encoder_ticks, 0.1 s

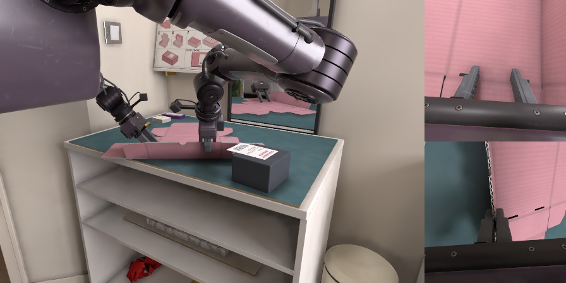R joints 59 36 -76 100 -61 -34 13, 513 -44 58, 36 25 -90, 75 50 44, 3. L joints 67 63 -101 104 -23 -3 -115, 496 161 23, 36 -53 -77, -83 -56 0, 47. Torso joints 743. Base. Camera -143 -492 343, 79 52 -32, 55 -83 1
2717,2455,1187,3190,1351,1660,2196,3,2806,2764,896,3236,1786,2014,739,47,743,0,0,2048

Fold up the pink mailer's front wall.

2748,2471,1190,3146,1310,1747,2099,0,2790,2741,874,3306,1835,1874,819,41,742,0,0,2048
